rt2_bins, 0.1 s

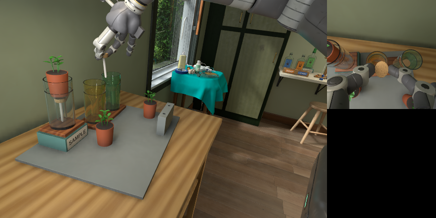R 789 -4 279, 56 15 -81, 31 -95 4, 23, tips 0 -24 176, 30 110 168, 0 22 178, -30 112 167. Camera 211 411 413, 55 -73 -42, -77 -64 10

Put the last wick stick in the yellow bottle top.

0 135 132 127 131 125 120 242 128 128 128 128 128 128 128 128 128 128 128 128
